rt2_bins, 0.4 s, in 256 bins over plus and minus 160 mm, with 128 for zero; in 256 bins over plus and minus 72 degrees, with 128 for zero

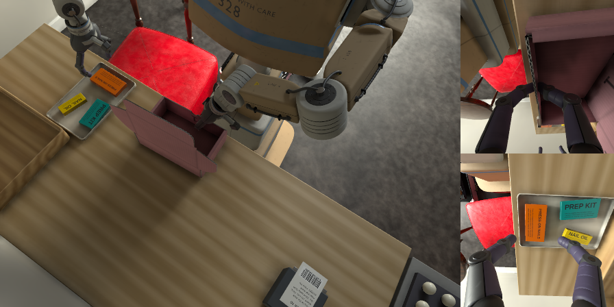R 308 -398 118, 0 0 -100, 100 -8 0, 71, tips 0 -44 146, 0 43 146. L 287 -42 54, 0 -37 -93, 100 -6 2, 0, tips 0 6 145, 0 -7 145. Base. Camera 698 216 945, -37 -13 -92, -48 88 6

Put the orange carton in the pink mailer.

0 127 128 99 128 128 128 112 128 128 128 128 128 128 128 128 128 128 128 128 255 128 128 128 128 128 128 128 128 128
